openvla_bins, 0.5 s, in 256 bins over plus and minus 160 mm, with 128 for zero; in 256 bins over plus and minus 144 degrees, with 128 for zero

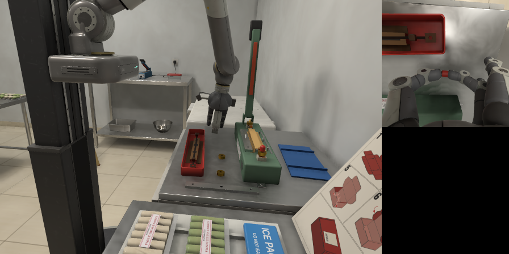R 104 15 1037, -13 92 36, 12 -34 93, 11, tips 0 -20 158, 30 97 176, 0 14 159, -30 95 177. Base. Camera 366, 3 -95 -32

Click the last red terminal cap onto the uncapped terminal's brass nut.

138 125 186 128 120 125 0 128 128 128 128 128 128 128 128 128 128 128 128 128 128 128
